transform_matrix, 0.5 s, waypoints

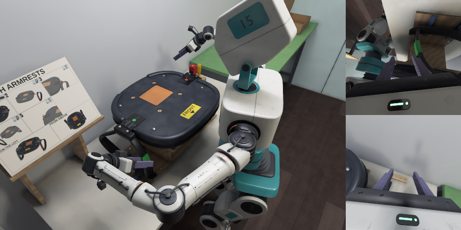R 507 -521 334, 72 -12 -68, -13 -99 4, 71. L 420 263 242, -36 -66 -66, 93 -22 -28, 60. Base. Camera 86 816 1057, 25 -71 -66, -95 -31 -3
right matrix: 0.679 -0.128 0.723 0.507 -0.061 -0.991 -0.117 -0.521 0.732 0.035 -0.680 0.334; gripper: 0.071
left matrix: -0.037 0.934 -0.355 0.420 0.714 -0.224 -0.663 0.263 -0.699 -0.279 -0.659 0.242; gripper: 0.060
base: 0.000 0.000 0.000

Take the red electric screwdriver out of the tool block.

right matrix: 0.640 -0.298 0.709 0.424 -0.195 -0.955 -0.225 -0.602 0.744 0.006 -0.669 0.282
left matrix: -0.038 0.934 -0.356 0.419 0.715 -0.223 -0.662 0.263 -0.698 -0.280 -0.660 0.242
